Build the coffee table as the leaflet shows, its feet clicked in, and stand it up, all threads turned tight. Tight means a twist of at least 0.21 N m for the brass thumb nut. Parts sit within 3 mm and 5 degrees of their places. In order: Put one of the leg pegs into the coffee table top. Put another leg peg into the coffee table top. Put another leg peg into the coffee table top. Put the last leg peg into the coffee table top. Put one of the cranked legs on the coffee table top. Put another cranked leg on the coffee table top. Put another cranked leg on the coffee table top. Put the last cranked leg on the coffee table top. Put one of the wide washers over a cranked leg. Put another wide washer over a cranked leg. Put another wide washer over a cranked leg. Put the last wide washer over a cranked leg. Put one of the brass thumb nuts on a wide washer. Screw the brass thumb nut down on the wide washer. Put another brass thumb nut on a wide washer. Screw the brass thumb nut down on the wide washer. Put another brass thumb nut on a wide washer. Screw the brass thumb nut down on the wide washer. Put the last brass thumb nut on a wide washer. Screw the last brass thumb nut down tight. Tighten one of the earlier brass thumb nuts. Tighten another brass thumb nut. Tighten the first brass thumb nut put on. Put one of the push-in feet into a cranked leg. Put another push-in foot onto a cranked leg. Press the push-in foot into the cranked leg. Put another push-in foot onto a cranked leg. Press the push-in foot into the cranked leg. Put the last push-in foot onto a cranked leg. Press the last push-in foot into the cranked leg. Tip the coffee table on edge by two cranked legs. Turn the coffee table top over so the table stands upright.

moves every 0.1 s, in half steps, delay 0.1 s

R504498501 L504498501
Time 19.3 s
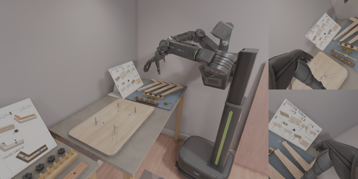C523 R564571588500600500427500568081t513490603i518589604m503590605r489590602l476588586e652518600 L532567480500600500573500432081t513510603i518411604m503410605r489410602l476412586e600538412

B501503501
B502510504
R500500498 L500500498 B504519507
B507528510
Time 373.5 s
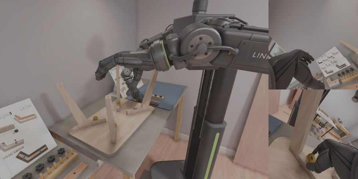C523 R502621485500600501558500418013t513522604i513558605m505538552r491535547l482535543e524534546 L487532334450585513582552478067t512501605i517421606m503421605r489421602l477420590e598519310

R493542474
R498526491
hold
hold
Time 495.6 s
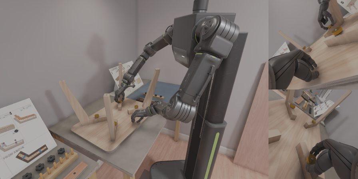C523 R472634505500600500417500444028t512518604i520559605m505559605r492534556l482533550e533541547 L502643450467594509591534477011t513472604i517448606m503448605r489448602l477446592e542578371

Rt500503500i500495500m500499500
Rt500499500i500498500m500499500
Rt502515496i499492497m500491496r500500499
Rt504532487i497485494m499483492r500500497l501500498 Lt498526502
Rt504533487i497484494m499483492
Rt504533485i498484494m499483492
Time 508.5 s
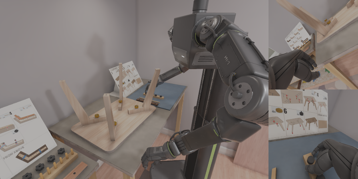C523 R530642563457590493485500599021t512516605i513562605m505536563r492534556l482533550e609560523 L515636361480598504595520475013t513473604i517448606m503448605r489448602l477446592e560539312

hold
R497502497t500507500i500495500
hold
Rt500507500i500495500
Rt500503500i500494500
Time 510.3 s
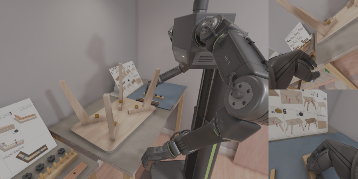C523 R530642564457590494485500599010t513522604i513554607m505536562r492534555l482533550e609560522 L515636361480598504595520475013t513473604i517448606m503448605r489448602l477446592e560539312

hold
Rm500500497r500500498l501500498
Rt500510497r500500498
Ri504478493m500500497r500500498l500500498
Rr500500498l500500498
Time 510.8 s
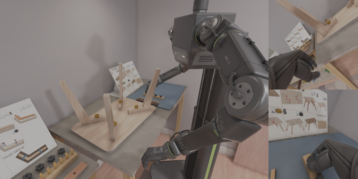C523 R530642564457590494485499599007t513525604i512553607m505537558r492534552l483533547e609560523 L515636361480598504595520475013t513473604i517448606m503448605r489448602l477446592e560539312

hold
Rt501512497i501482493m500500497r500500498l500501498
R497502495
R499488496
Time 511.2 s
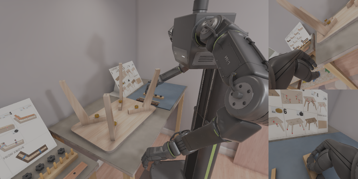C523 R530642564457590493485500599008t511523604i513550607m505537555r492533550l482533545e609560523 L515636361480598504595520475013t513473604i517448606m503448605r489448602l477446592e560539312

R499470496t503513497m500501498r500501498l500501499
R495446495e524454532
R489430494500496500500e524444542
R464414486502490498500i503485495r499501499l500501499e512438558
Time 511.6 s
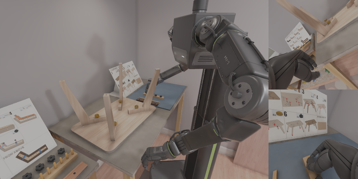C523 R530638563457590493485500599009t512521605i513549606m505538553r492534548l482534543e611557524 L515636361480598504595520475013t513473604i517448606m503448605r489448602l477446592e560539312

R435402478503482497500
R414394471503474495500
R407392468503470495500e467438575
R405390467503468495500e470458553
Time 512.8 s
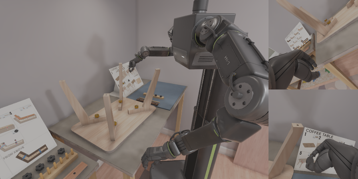C523 R490578552474593475430500571009t514521605i514549607m505538553r491536547l482535543e590540553 L515636361480598504595520475013t513473604i517448606m503448605r489448602l477446592e561539312

R414382479491438504500
R417400478490440506500
R425424478490448506500
R448468483492466507500
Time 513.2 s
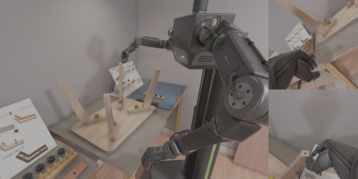C523 R477559549484591462409501542009t514521605i514549607m505538553r491536547l482535543e575529560 L515636361480598504595520475013t513473604i517448606m503448605r489448602l477446592e561539312

R472506490
R489520494500494502500
hold
R497508497500500500500
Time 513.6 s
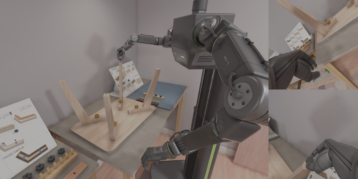C523 R472558548486590459405500531009t514521605i514549607m505538553r491536547l482535543e572527561 L515636361480598504595520475013t513473604i517448606m503448605r489448602l477446592e561539312

hold
hold
hold
hold
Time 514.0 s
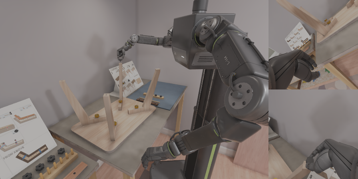C523 R472558548486590458405500531009t514521605i514549607m505538553r491536547l482535543e572527561 L515636361480598504595520475013t513473604i517448606m503448605r489448602l477446592e561539312

R497502495
hold
R495502493
hold
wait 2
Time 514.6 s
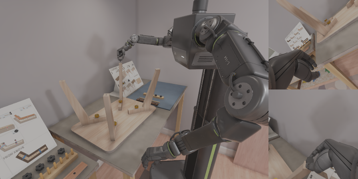C523 R472558548486590458405500531009t514521605i514549607m505538553r491536547l482535543e572527561 L515636361480598504595520475013t513473604i517448606m503448605r489448602l477446592e561539312

hold
R497506497
R495510497
R495514495
R495514495
R495514495
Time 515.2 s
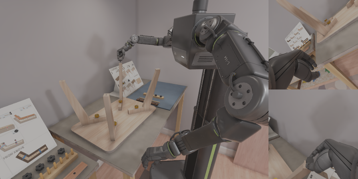C523 R472559548486590458405500531009t514521605i514549607m505538553r491536547l482535543e572527561 L515636361480598504595520475013t513473604i517448606m503448605r489448602l477446592e561539312

R497512495
R497510497
R497510497
R495510497
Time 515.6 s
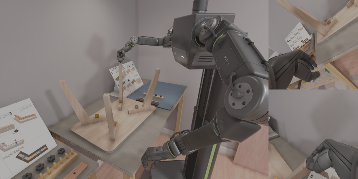C523 R472561547486590458405500531009t514521605i514549607m505538553r491536547l482535543e573528561 L515636361480598504595520475013t513473604i517448606m503448605r489448602l477446592e561539312

R495510495
R495510495
R497512495
R497514497
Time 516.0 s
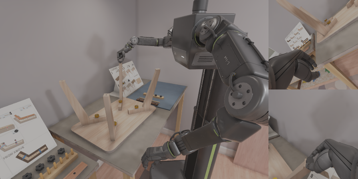C523 R472562547486590458405500531009t514521605i514549607m505538553r491536547l482535543e573528561 L515636361480598504595520475013t513473604i517448606m503448605r489448602l477446592e561539312

R497516497
R495514495
R495512495
R497502497
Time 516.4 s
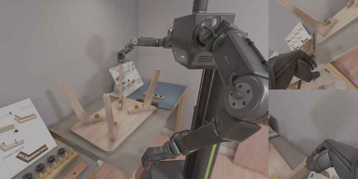C523 R472564548486590458405500531009t515522605i514549607m505538553r491536547l482535543e573529560 L515636361480598504595520475013t513473604i517448606m503448605r489448602l477446592e561539312

hold
hold
hold
L499504496
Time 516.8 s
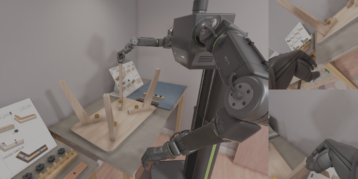C523 R472564548486590458405500531009t515522605i514549607m505538553r491536547l482535543e573529560 L515636361481598504595520475013t513473604i517448606m503448605r489448602l477446592e561539312

hold
R495504495t501519494i501483494
R495506495t502527490i503475489l500500501
R493508494t502530488i505472487
R493512494
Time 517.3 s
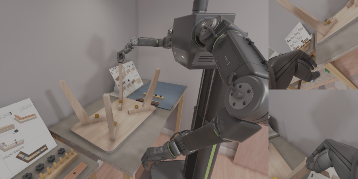C523 R472564547486590458405500531009t515522604i513549607m505538553r491536547l482535543e573529560 L515636361480598504595520475013t513473604i517448606m503448605r489448602l477446592e561539312

R495514497t502528488i506471486
R495518497l500500499
R495518497
R495518497
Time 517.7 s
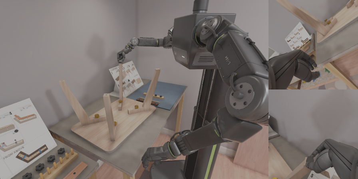C523 R472564547486590459405499531008t516523604i513549607m505538553r491536547l481535543e573529560 L515636361480598504595520475013t513473604i517448606m503448605r489448602l477446592e561539312

hold
hold
R494504499500500500500t499528489i506471486
hold
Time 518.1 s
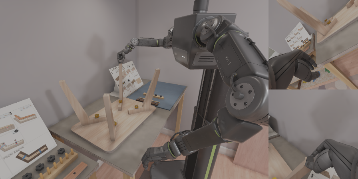C523 R472564547486590458405499531008t517523604i513549607m505538553r491536547l481535542e572529560 L515636361480598504595520475013t513473604i517448606m503448605r489448602l477446592e561539312

hold
Rt498528489
R497504497
hold
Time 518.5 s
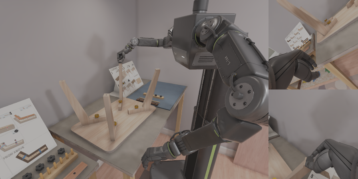C523 R472564548485590458405499531008t517523604i513549607m505538553r491536547l481535542e573529560 L515636361480598504595520475013t513473604i517448606m503448605r489448602l477446592e561539312

hold
hold
R497502497t498528489
hold
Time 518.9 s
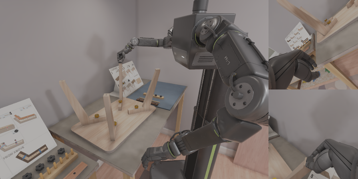C523 R472564548485590458405499531008t516523604i513549607m505538553r491536547l481535542e573529560 L515636361480598504595520475013t513473604i517448606m503448605r489448602l477446592e561539312

hold
R497504497
hold
Rt500516495i503483494
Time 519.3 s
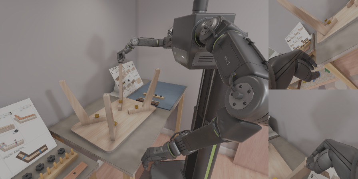C523 R472564548486590458405499531008t513523604i513549607m505538553r491536547l481535542e573529560 L515636361480598504595520475013t513473604i517448606m503448605r489448602l477446592e561539312

Rt500501500i500498500
Rt500499500i500501500
Rt500499500i500501500
Rt500498499i500501499
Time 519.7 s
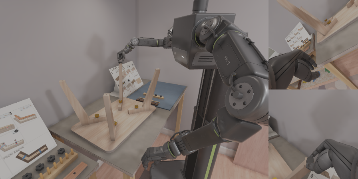C523 R472564548486590458405499531011t514521605i513551607m505538553r491536547l481535542e573529560 L515636361480598504595520475013t513473604i517448606m503448605r489448602l477446592e561539312

Ri500503499
Rt499494500i499512498m500499503r500499502l500500501
Rt499493500i499515496m500499505r500499503l501498503
Rt499496501i499510498m500499503r500497504l501497504
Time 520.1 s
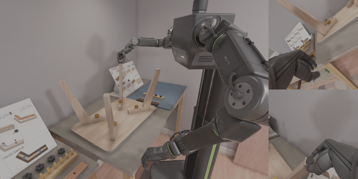C523 R472564548486590458405499531017t514517604i513556606m505537554r491535548l481535543e573529560 L515636361480598504595520475013t513473604i517448606m503448605r489448602l477446592e561539312

Rt499500500i500502500m500500505r500499505l501499503
R495502495t499503500i500497501m500500505l500500502
R495498493500500498500t500504500m500500505r500501503l500500501
R496492491m500500502r500500502l500500501
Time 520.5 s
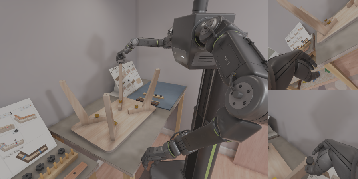C523 R472564548486590458405499531022t513515604i512562605m505536560r491534553l482533547e573529560 L515636361481598504595520475013t513473604i517448606m503448605r489448602l477446592e561539312

R498482491502500498500t500502500m500500501r500500502l500500501
R499480494l501500501
Rl501500501
R497496495l500500501
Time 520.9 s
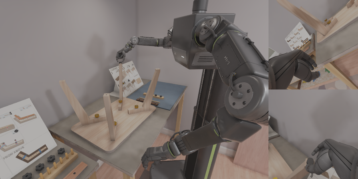C523 R473561547486590459405500531018t513518604i512560605m505536562r491534555l482533548e573529560 L515636361480598504595520475013t513473604i517448606m503448605r489448602l477446592e561539312

Rl500500501
Rl500500501
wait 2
Rl501500501
Rt500504500i500496500
hold
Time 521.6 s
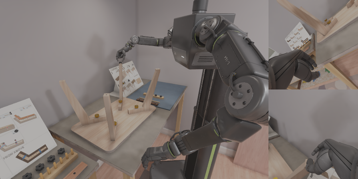C523 R473560547486590459405500531017t513519604i512560605m505536562r491534556l482533550e573529560 L515636361480598504595520475013t513473604i517448606m503448605r489448602l477446592e561539312

Rt500504500i500495500
Rt500504500i500495500
Rt500504500i500495500
Ri501495500
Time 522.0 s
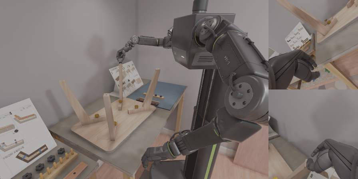C523 R473560547486590459405500531009t513523604i513555605m505536562r491534556l482533550e573529560 L515636361480598504595520475013t513473604i517448606m503448605r489448602l477446592e561539312

Rt500503500i501495500
Rt500504500i501495500
Rt500504500i500495500
Rt500504500i500495500
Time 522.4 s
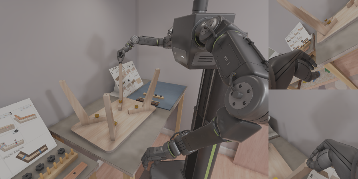C523 R473560547486590459405500531001t513528604i514548605m505536562r491534556l482533550e573529560 L515636361480598504595520475013t513473604i517448606m503448605r489448602l477446592e561539312

Rt500504500i501495500
Rt500504500i501495499
Rt500504500
Rt500504500i500498500
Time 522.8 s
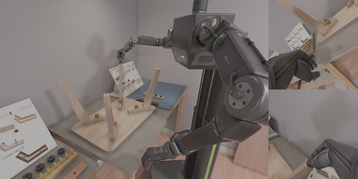C523 R473560547486590459405500531000t513532604i514543605m505536562r491534556l482533550e573529560 L515636361480598504595520475013t513473604i517448606m503448605r489448602l477446592e561539312

Rt500505500
Rt500505498i500495498
R495504497t500507498i501492498m500500498r500500497l500500498
R495508497t500505498i501494498m500500497
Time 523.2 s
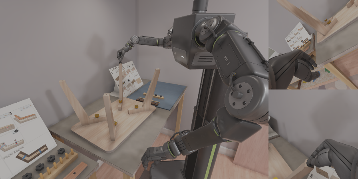C523 R473560547486590459405500531000t513534605i514543605m505536562r491534556l482533550e573529560 L515636361480598504595520475013t513473604i517448606m503448605r489448602l477446592e561539312

R495512495l500500498
R497516495m500500498r500500498l500500498
R497518495t501507498i502492498m500500498r500501498
R495522497t501513495i502486494l500501498
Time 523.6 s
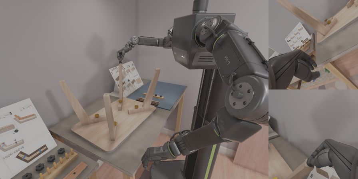C523 R473561547486590459405499531000t513535604i514543605m505536559r492534552l482533547e573529560 L515636361480598504595520475013t513473604i517448606m503448605r489448602l477446592e561539312

R495526497t501517492i503481491m500500498r500500498
R493530496t501514494i501485493m500500497r500500498l500501498
R493534496t500510496i499491496m500501498r500501498
R493538496t501516493i503482491m500501498
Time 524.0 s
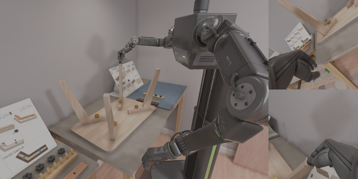C523 R473562547485590459405499531000t513536604i514543605m505536556r492534550l482534545e573529560 L515636361480598504595520475013t513473604i517448606m503448605r489448602l477446592e561539312

R493544496t501517493m500501498r500501498l500500499
R491548496
R492508500500500498500r500501498l500501499
R494508501499500496500m500500499 L494504501
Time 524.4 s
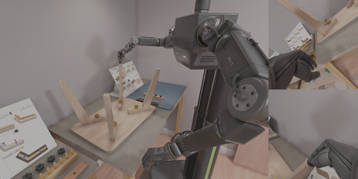C523 R473562547484590459405498531000t514537603i514543605m505538554r492536548l482534544e572529560 L515636360480598504595520475013t513473604i517448606m503448605r489448602l477446592e560539312

Rt501517493i504481491
Rl500500499
hold
hold
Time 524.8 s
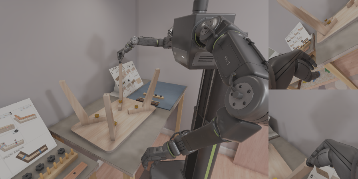C523 R472562547486590459405499531000t515536604i514542605m505538553r492536547l481535543e573529560 L515636361480598504595520475013t513473604i517448606m503448605r489448602l477446592e561539312

R497490493500500498500t500517493i504482492
R501472494501502496500t499506497i501493497m500499503r500499502l500500501
R521464498498512498500t499489500i499509500m500498506r500499503l501498505
R552472505498524500500t500480501i499519500m500500506r500498507l501497506
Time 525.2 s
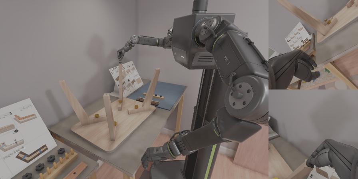C523 R473559547486590459405500532000t513536604i514544606m505537554r492536548l481535543e573529560 L515636361481598504595520475013t513473604i517448606m503448605r489448602l477446592e561539312

R590504511495540503500m500500503r500498506l501498505
R617536517495552503500t500488500m500500502r500499504l500500503e637588423
R625572517495558503500m500500502l500500501e651586399
R619598516495558503500m500500503r500500501l500500501e646576384
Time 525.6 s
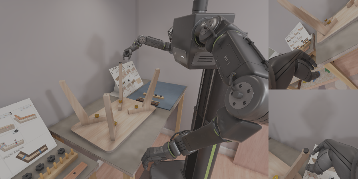C523 R488560550475589461415500553019t513517605i513562606m505536559r492534554l482533549e586539554 L515636361480598504595520475013t513473604i517448606m503448605r489448602l477446592e561539312

R606616511495552503500r500500501
R597628507496548501500
R591632505498546502500
R589634503498544502500
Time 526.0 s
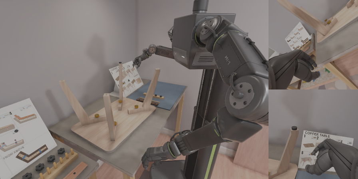C523 R507579553462587468436500577021t513516604i513562606m505536562r492534555l482533550e607553534 L515636361480598504595520475013t513473604i517448606m503448605r489448602l477446592e561539312

R587634502498542502500
R590634501498542502500
R590632501498542502500
R594630502498542502500
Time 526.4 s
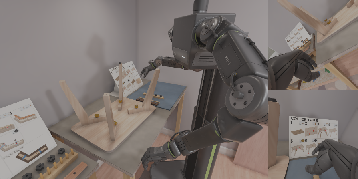C523 R522601555453585478458500591021t513516604i513563606m505536562r492534555l482533550e617562509 L515636361480598504595520475013t513473604i517448606m503448605r489448602l477446592e561539312

R596628500500542502500e519498414
R598624501500542502500e519488443
R588620501500540500500e513490468
R571610501500534500500e501500484
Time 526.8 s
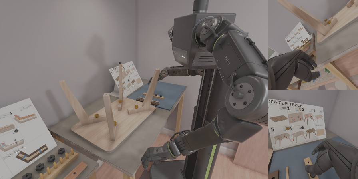C523 R539623556447584490482501598021t513516604i513563606m505536562r492534555l482533550e619564490 L515636361480598504595520475013t513473604i517448606m503448605r489448602l477446592e561539312

R537590498500522500500e492510500
R507566495500512500500e487512514
R491538496e492506519
Re500500520
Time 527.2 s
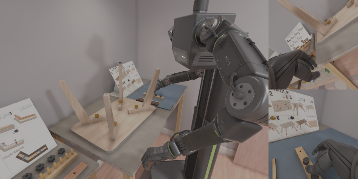C523 R545638556446584496495501600021t513516604i513563606m505536562r492534555l482533550e616567487 L515636361480598504595520475013t513473604i517448606m503448605r489448602l477446592e561539312

hold
hold
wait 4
R498500500
hold
